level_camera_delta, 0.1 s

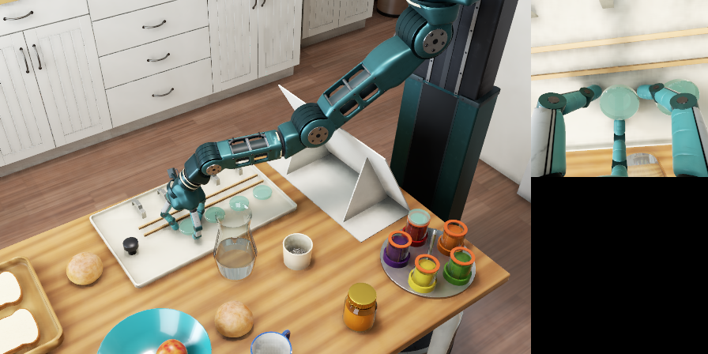R -202 1134 1129, 0 100 0, 100 0 -1, 57, tips 0 -37 152, 32 18 152, -32 19 152. Base. Camera 1155, 0 65 76, 100 0 0

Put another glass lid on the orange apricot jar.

R500500500500500500492t500503500i496497500m505497499 B500500500
